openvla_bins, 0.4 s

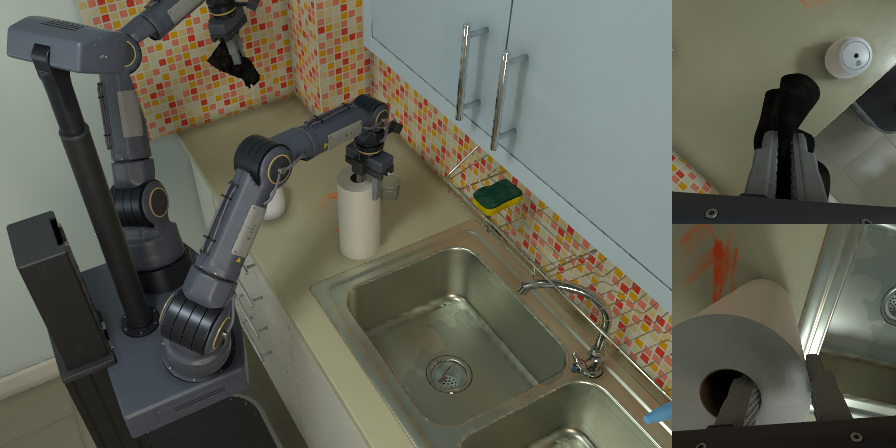R 80 -80 1743, 3 74 67, 73 44 -52, 34. L -253 -432 1872, 20 74 64, -36 66 -66, 9. Base. Camera 1339, -4 -73 -68

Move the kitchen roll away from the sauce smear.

127 124 123 128 128 128 58 128 128 128 128 128 128 12 128 128 128
